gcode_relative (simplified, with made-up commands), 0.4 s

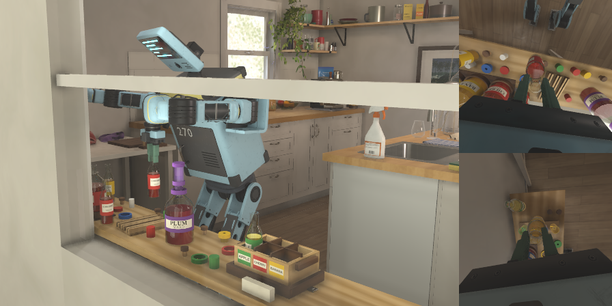R 409 -751 288, 3 -20 -98, -99 -15 0, 25. L 296 -35 229, 0 0 -100, 3 100 0, 25. Base. Camera 1462 1529 599, -71 -68 -18, -70 72 0

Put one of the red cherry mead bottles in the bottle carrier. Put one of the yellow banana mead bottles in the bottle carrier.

T1 G91 G1 X-13.9 Y74.8 Z58.5 A0.0 B0.0 C0.0 S11.7
T2 G91 G1 X-0.8 Y0.7 Z1.3 A0.0 B0.0 C0.0 S12.1
